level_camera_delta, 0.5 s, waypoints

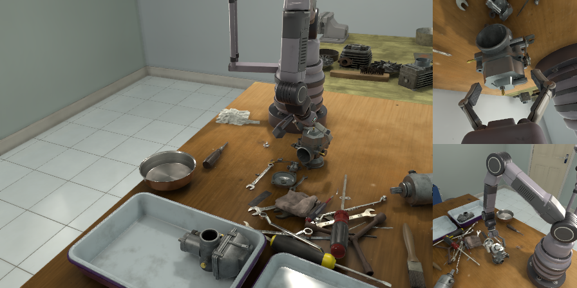R 252 527 954, 44 81 40, -67 0 74, 85. Camera 628, -2 50 87, 100 5 0

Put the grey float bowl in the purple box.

R500500500500500500467
